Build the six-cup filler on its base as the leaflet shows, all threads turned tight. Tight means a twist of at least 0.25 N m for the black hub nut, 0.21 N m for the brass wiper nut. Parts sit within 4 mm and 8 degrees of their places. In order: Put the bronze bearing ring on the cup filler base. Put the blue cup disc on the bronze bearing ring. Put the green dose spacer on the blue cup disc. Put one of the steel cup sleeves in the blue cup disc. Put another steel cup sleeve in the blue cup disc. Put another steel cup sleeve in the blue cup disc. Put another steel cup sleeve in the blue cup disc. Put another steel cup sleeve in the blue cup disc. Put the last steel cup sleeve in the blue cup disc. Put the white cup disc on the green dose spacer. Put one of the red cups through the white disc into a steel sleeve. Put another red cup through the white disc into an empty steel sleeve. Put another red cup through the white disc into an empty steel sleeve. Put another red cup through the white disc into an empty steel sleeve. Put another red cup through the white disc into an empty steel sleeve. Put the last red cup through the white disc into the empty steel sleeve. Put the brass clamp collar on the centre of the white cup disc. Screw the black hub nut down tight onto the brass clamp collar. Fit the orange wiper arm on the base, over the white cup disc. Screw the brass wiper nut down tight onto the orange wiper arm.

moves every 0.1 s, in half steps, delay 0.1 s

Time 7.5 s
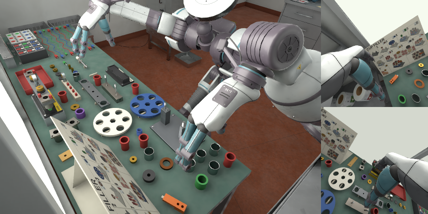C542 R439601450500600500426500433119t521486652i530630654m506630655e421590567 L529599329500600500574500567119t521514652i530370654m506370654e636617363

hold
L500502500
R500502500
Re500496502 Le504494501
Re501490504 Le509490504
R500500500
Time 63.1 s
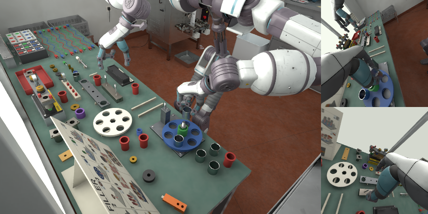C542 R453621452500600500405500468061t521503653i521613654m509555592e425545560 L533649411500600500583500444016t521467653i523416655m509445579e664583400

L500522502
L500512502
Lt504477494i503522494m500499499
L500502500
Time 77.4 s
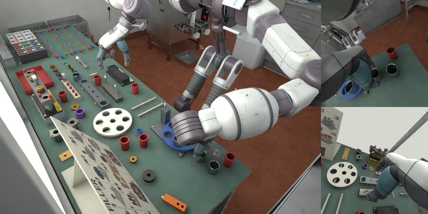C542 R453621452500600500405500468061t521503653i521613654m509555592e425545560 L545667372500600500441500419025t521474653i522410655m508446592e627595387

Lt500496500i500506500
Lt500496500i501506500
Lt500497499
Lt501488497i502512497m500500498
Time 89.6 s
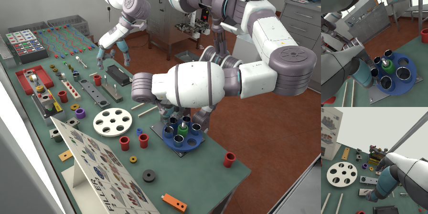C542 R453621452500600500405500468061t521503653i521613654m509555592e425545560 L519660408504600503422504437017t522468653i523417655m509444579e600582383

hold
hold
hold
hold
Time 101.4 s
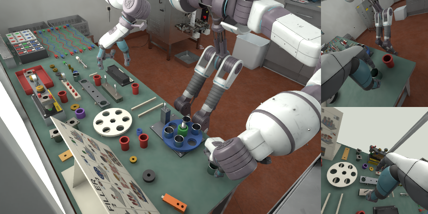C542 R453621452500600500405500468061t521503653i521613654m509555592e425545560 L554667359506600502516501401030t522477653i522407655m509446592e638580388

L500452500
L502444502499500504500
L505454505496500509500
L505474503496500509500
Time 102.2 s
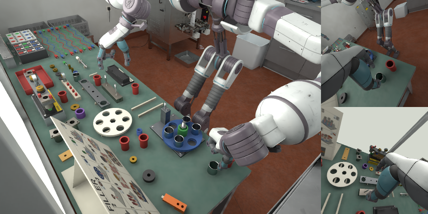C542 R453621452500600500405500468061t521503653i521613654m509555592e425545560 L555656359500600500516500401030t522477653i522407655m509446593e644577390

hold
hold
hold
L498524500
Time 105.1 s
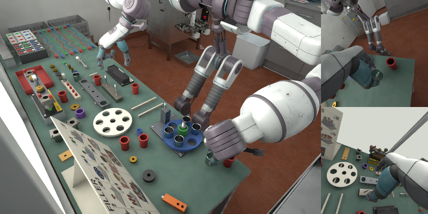C542 R453621452500600500405500468061t521503653i521613654m509555592e425545560 L551658365499600500486500401017t521471653i524419655m509446584e638578388

L477480538500538498500
L475482538502538500500
L476486540502538500500i503522493m500499498
L474488540500538500500
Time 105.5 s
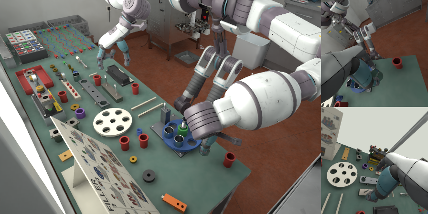C542 R453621452500600500405500468061t521503653i521613654m509555592e425545560 L546654373499600500458500409017t521471653i524419655m509447580e632576387

L474490540500538498500e466490493
L474490540500536498500m500498499e464490493
L476494540500536500500e468494495
L478498539502536500500e468496495
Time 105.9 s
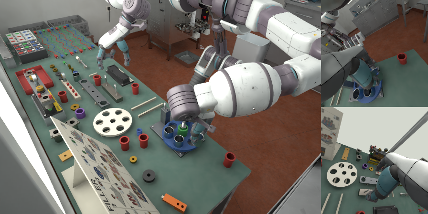C542 R453621452500600500405500468061t521503653i521613654m509555592e425545560 L541652382500600499435499424018t521471653i523419655m509445579e625574385

L483508528502526500500
L489514515500516500500
L497512505
L500508502
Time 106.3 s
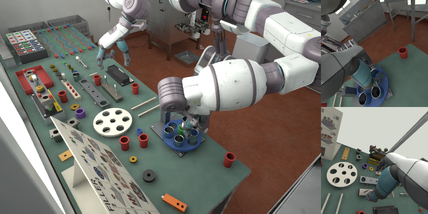C542 R453621452500600500405500468061t521503653i521613654m509555592e425545560 L538654387500600500422500437019t521471653i523419655m509444578e620574384

hold
hold
hold
L502506502495500505500
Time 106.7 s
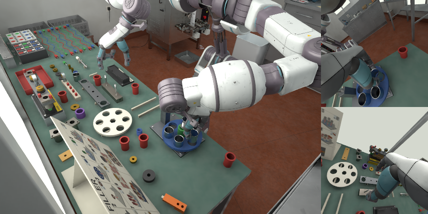C542 R453621452500600500405500468061t521503653i521613654m509555592e425545560 L538655387500600500422500437019t521471653i523419655m509444578e620575384

L507512503488500513500
L511514504487500515500
L509512504487500515500
L507514503490500512500
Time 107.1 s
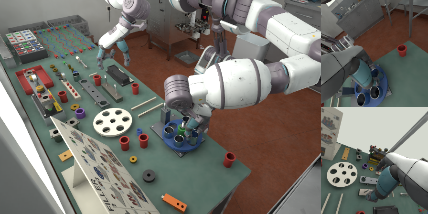C542 R453621452500600500405500468061t521503653i521613654m509555592e425545560 L539657387491599492423488437019t521471653i523419655m509444578e625575385

L505514503493500508500
L505510503498500502500
L505504503503500497500
L498502498513500485500t504476494
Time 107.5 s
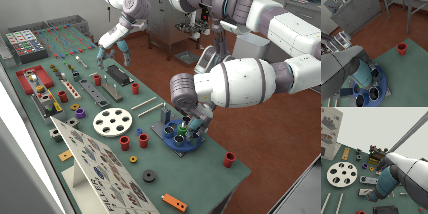C542 R453621452500600500405500468061t521503653i521613654m509555592e425545560 L540660388487599489424483438019t521471653i523419655m509444578e630576386

L490504492518500478500e438500489
L488506492513500483500
L493506495507500492500
hold
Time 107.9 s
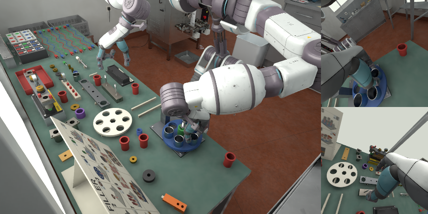C542 R453622452500600500405500468061t521503653i521613654m509555592e425545560 L539661387499600498422498437019t521470653i523419655m509444578e621576384

L502500500
hold
hold
L500502500500500498500
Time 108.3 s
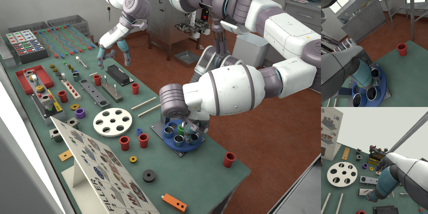C542 R453621452500600500405500468061t521503653i521613654m509555592e425545560 L539661387499600499422499437019t521470653i523419655m509444578e620577384

hold
R488500509t500504500i500496500 L500500500t502488497i501511497
R468498523500502500500t500507500i500492500 Lt501500500i500501500
R445504540500504500500t500510500i500490500 L500498500t500501500i500499500
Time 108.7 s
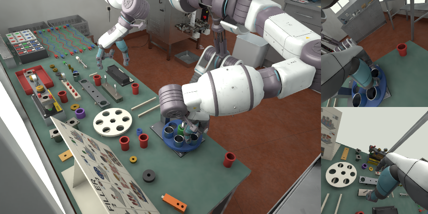C542 R451621454500600501405500468058t522505653i521611655m509555592e424545561 L539661387500600499422499437019t521471653i523419655m509444578e620577384

R427514552500506500500t500511500i500489500e483514575
R420522558500506498500t500511500i500489500e486514581 Lt501500500i500499500
R420524558498504500500t500510500i500495500e489516582 L500498500t500501500
R420526556500504500500t500502500i500495500e492522577 L500484500t500505500i499495500m500500501
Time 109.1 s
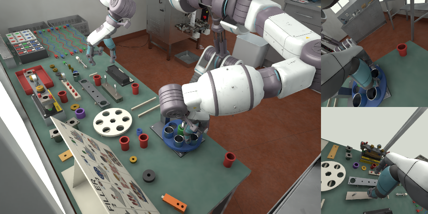C542 R436624465500600500404500472038t522517653i521597655m509555592e421548575 L539661387500600499422499437022t522473653i523417655m509444578e620577384

R422526555500506500500t500502500i500496500e493526575 L500462500i499492500m500501506
R420526558500506500500t500502500e497520574 L504450499500490500500t500503500i499494500m500501507
R421530560500506500500t500504500e500520569 L514460497500472500500t500499500m500500507
R420528556500506502500t500504500i500495500e502522565 L521470493500458500500t500498500m499500507
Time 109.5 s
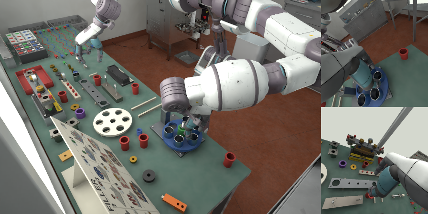C542 R419631477501600500403501476033t522521653i522593655m509555592e420553592 L540653387500600498426499433029t521477653i522410655m509445584e622575384

R422530555500506502500t499500500i500499500e503524563 L525476493502452500500t500498500m499500506
R424536555t500502500i500497500e505524562 L529480492502450500500m500501505
R425542553500506500500t500499500i500502500e505526552 L529480492500448500500t500499500m500500502
R429548550498506500500t500501500e505528544 L529478492500448502500m500500502
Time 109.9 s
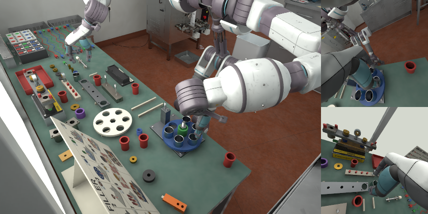C542 R402638489501600500402501479029t521523653i522591655m509555592e421558606 L545648385501600499455499411027t521475653i522409655m509445591e632574387

R436560546498506502500e504530538 L531482493502450502500
R452562535500504502500e502526520 L531482491502450500500
R470560521500504500500 L529482492500450500500m500500501
R486550509 L531482491500450502500
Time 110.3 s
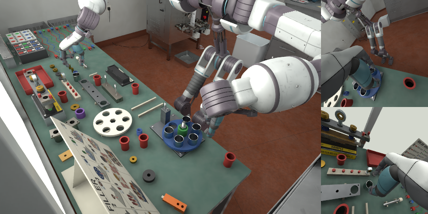C542 R389650498501600500401501483030t521524653i522593655m509555592e422564614 L551643384501600499492499400027t521475653i522409655m508445592e646573391

R495538505500502502500 L533484493500452502500
R500518500 L531480493500452502500
R502510500 L531482493500450500500
R500506500 L531482493502450500500
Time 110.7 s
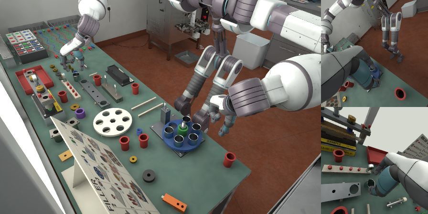C542 R388657499500600500401500484030t521524653i522593655m509555592e421567613 L558639382501600499529499404027t521475653i522409655m509446593e660574397

L531482491500450502500
L531482491500450502500e565514546
Re500496498 L531484493500450502500e563518546
L531482493500450502500
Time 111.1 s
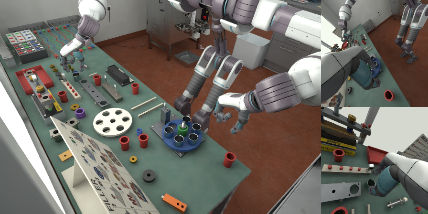C542 R388658499500600500401500484030t521524653i522593655m509555592e421568613 L565636381501600500563499422027t521475653i522409655m509446593e674576406

L531480491500450502500
L533484493500450500500
L531482493500450500500
L531482491498450500500
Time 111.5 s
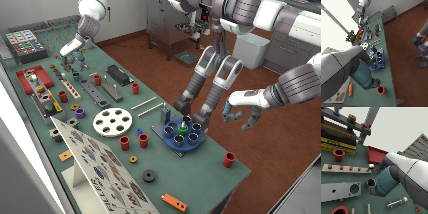C542 R388658499500600500401500484030t521524653i522593655m509555592e421567613 L572632379501600500587499451027t521475653i522409655m509446593e687579417

L531484493498452500500e548512553
L531484493500452502500e544516552
L531482493500450502500e539514551
L531482491498450500500
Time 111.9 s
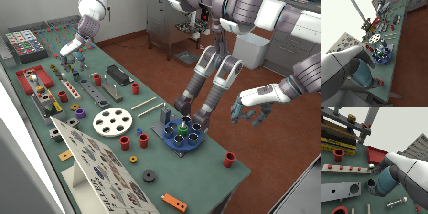C542 R388658499500600500401500484030t521524653i522593655m509555592e421567613 L578628377500600501599500487027t521475653i522409655m509446593e697581428

L531484493498450500500
L531486493500450500500
R500500500 L531482493500450500500
L531484493498450500500e526500544
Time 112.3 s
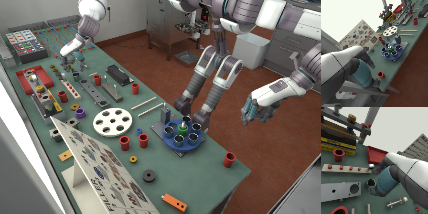C542 R388658499500600500401500484030t521524653i522593655m509555592e421567613 L585624376500600501597499525027t521475653i522409655m509446593e704581438

L531486493498450500500e523502540
L533488493500450500500e517500533
L533490491500450500500e519494533
L525498495498462500500e511494524
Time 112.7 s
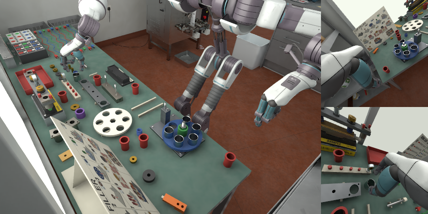C542 R388657499500600500401500484030t521524653i522593655m509555592e421567613 L592621374500600500581500559027t521475653i522409655m509446593e709581447

L510502498498482500500
hold
L500500498
hold
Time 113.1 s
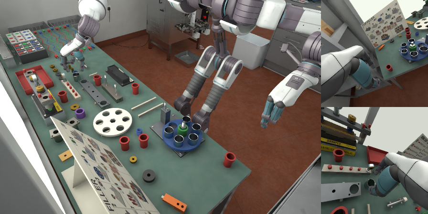C542 R388658499500600500401500484030t521524653i522593655m509555592e421568613 L594621374499600500572501569027t521475653i522409655m509446593e711580450

hold
R498520509
R495538513
R494542511e500514500
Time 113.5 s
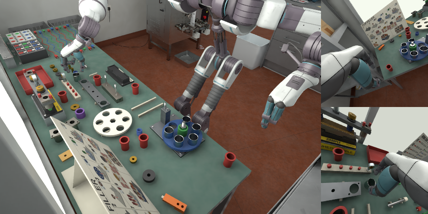C542 R388661500500600500401500484030t521524653i522593655m509555592e421568613 L594621373499600500572501569027t521475653i522409655m509446593e711580450

R498534502e499508494
R500524498
R502520500
hold
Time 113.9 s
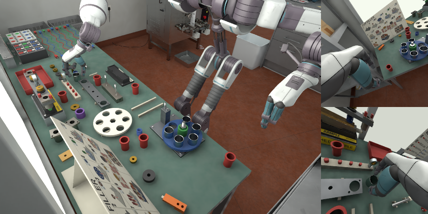C542 R387667501500600500401500484030t521524653i522593655m509555592e421571613 L594622373500600500572501569027t521475653i522409655m509446593e711580450

hold
hold
Rt500504500i500497500
Rt500505500i500495500 L500500500
Rt500505500
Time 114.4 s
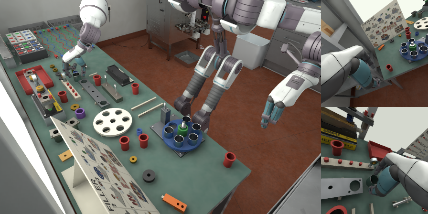C542 R387668501500600500401500484027t521525653i522591655m509555592e421572613 L594621373500600500572501569027t521475653i522409655m509446593e711580450

Rt500504500i501495500
Rt500504500i501495500
Rt500504500i501495500
Rt500499500i500499500
Rt501508498i501492498m500500499
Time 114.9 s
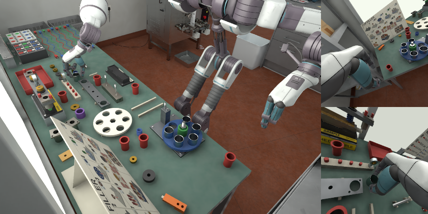C542 R387668501500600500401500484020t521530654i523586655m509555592e421572613 L594621373500600500573501569027t521475653i522409655m509446593e711580450

Rt501517496i502484496m500499496
Rt502524493i503478493
R500484500m500500496
R500452500t502523494i503478494m500500496
